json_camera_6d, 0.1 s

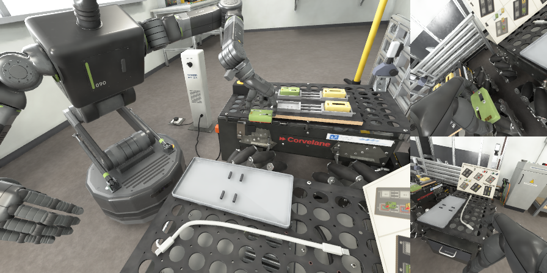R -282 130 376, 36 45 81, 88 11 -46, 96, tips 15 -12 123, 21 106 124, 4 106 125, -13 107 122, -28 104 102. L 205 -88 721, 13 80 59, -92 -13 37, 52, tips 17 -1 125, 15 -90 125, 6 -45 62, -10 -43 56, -22 -41 51. Base. Camera 473, -12 -80 -59
{"right": {"position": [-0.282, 0.130, 0.376], "rotation": [0.298, -0.885, 0.359, 0.882, 0.112, -0.457], "gripper": 0.096, "thumb": [0.015, -0.012, 0.123], "index": [0.021, 0.106, 0.124], "middle": [0.004, 0.106, 0.125], "ring": [-0.013, 0.107, 0.122], "little": [-0.028, 0.104, 0.102]}, "left": {"position": [0.205, -0.088, 0.721], "rotation": [-0.373, 0.590, -0.717, -0.919, -0.128, 0.373], "gripper": 0.052, "thumb": [0.017, -0.001, 0.125], "index": [0.015, -0.090, 0.125], "middle": [0.006, -0.045, 0.062], "ring": [-0.010, -0.043, 0.056], "little": [-0.022, -0.041, 0.051]}, "base": [0.000, 0.000, 0.000]}

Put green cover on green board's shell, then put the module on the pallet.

{"right": {"position": [-0.282, 0.130, 0.376], "rotation": [0.298, -0.885, 0.359, 0.882, 0.111, -0.457], "gripper": 0.096, "thumb": [0.015, -0.012, 0.123], "index": [0.021, 0.106, 0.124], "middle": [0.004, 0.106, 0.125], "ring": [-0.013, 0.107, 0.122], "little": [-0.028, 0.104, 0.102]}, "left": {"position": [0.249, -0.116, 0.750], "rotation": [-0.371, 0.591, -0.716, -0.919, -0.125, 0.374], "gripper": 0.037, "thumb": [0.018, -0.025, 0.125], "index": [0.017, -0.068, 0.124], "middle": [0.007, -0.045, 0.062], "ring": [-0.010, -0.043, 0.056], "little": [-0.021, -0.041, 0.051]}, "base": [0.000, 0.000, 0.000]}
